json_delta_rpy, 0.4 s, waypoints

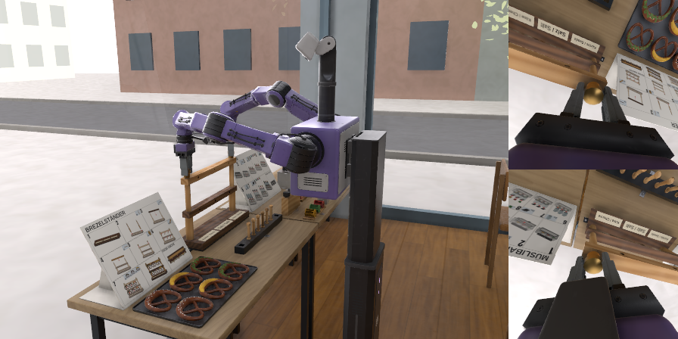R 617 -333 333, 0 0 -100, -46 89 0, 33. L 618 65 333, 0 0 -100, -18 98 0, 34. Base. Camera -391 1602 792, 40 -88 -24, -91 -41 -1

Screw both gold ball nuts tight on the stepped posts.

{"right": {"position": {"x": 1.0, "y": -0.4, "z": -0.8}, "rotation": {"roll": 0.1, "pitch": 0.1, "yaw": 50.9}, "grip": 0.46}, "left": {"position": {"x": 0.4, "y": -0.2, "z": -0.5}, "rotation": {"roll": -0.2, "pitch": -0.2, "yaw": 50.2}, "grip": 0.46}}
